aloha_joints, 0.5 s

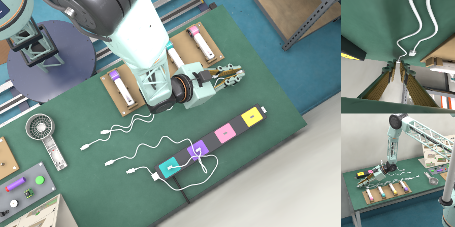R joints -27 73 103 122 59 2, 698 623 35, 10 87 -48, -100 10 -3, 15. Torso joints 290. Base. Camera 870 241 1024, -17 11 -98, 52 86 1
[-0.478, 1.277, 1.790, 2.124, 1.029, 0.040, 0.08, 0.290, 0.000, 0.000, 0.000]

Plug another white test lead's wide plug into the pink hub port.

[-0.502, 1.137, 1.820, 2.026, 0.833, -0.099, 0.00, 0.290, 0.000, 0.000, 0.000]
